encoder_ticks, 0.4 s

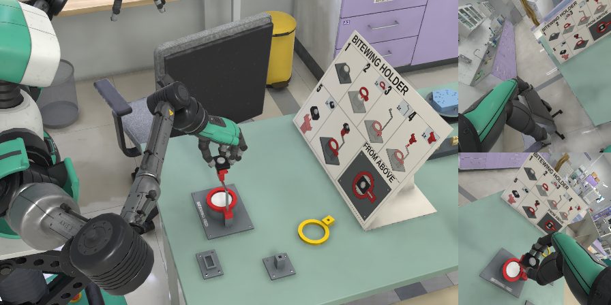R joints 146 68 -111 130 80 -80 66, 467 -208 165, 2 -1 -100, 100 -7 2, 26, tips 14 25 124, 23 66 126, 6 66 125, -10 43 56, -22 41 51. L joints 120 52 -52 114 88 -115 57, 421 188 335, 0 0 -100, -100 0 0, 96, tips 15 12 123, 21 -106 124, 4 -106 125, -13 -107 122, -28 -104 102. Torso joints 178. Base. Camera 125 -1000 955, 31 68 -67, 91 -41 0
3709,2825,785,3530,2961,1142,2795,26,14,25,124,23,66,126,6,66,125,-10,43,56,-22,41,51,3417,2641,1452,3342,3051,738,2701,96,15,12,123,21,-106,124,4,-106,125,-13,-107,122,-28,-104,102,178,0,0,2048

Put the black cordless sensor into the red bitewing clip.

3708,2826,784,3534,2958,1143,2798,12,15,29,124,23,64,125,6,64,125,-10,44,56,-21,41,51,3417,2641,1452,3342,3051,738,2702,96,15,12,123,21,-106,124,4,-106,125,-13,-107,122,-28,-104,102,178,0,0,2048
